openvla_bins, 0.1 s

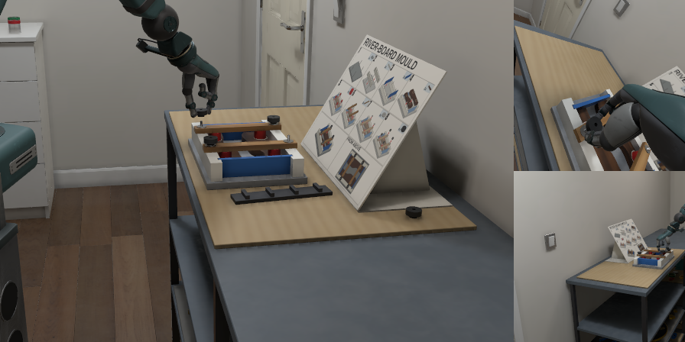R -125 -138 1630, -2 94 34, 76 -21 62, 13, tips 15 27 124, 15 66 125, 7 45 62. Base. Camera 1405, 2 -94 -34

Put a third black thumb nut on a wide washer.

128 129 129 128 128 128 0 128 128 128 128 128 128 128 128 128 128 128 128
